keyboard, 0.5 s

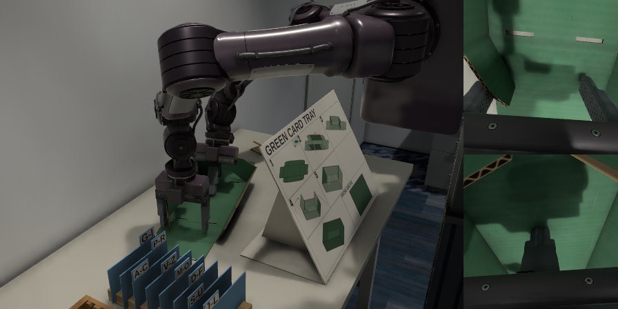R -57 596 1057, -12 90 -41, 96 0 -27, 0. L -115 588 888, -1 100 1, 96 1 -27, 91. Base. Camera 614, 0 42 91, 100 1 0

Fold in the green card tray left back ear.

L> d23 r1 w49 x1
